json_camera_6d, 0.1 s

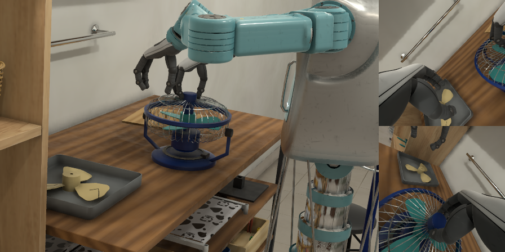R -2 -94 1870, -9 95 28, -96 -1 -27, 35, tips 15 19 124, 21 68 125, 4 68 125. L -86 -103 1642, -9 96 28, 88 21 -43, 52, tips 16 -13 124, 21 -80 125, 4 -81 125. Base. Camera 642, 9 -96 -28
{"right": {"position": [-0.002, -0.094, 1.870], "rotation": [0.252, 0.297, -0.921, -0.963, -0.015, -0.268], "gripper": 0.035, "thumb": [0.015, 0.019, 0.124], "index": [0.021, 0.068, 0.125], "middle": [0.004, 0.068, 0.125]}, "left": {"position": [-0.086, -0.103, 1.642], "rotation": [0.471, -0.204, 0.858, 0.877, 0.210, -0.432], "gripper": 0.052, "thumb": [0.016, -0.013, 0.124], "index": [0.021, -0.080, 0.125], "middle": [0.004, -0.081, 0.125]}, "base": [0.000, 0.000, 0.000]}

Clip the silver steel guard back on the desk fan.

{"right": {"position": [-0.003, -0.083, 1.874], "rotation": [0.251, 0.296, -0.922, -0.964, -0.005, -0.265], "gripper": 0.020, "thumb": [0.018, 0.052, 0.114], "index": [0.020, 0.048, 0.118], "middle": [0.005, 0.056, 0.121]}, "left": {"position": [-0.086, -0.102, 1.643], "rotation": [0.469, -0.205, 0.859, 0.879, 0.206, -0.430], "gripper": 0.052, "thumb": [0.016, -0.013, 0.124], "index": [0.020, -0.081, 0.125], "middle": [0.004, -0.080, 0.125]}, "base": [0.000, 0.000, 0.000]}
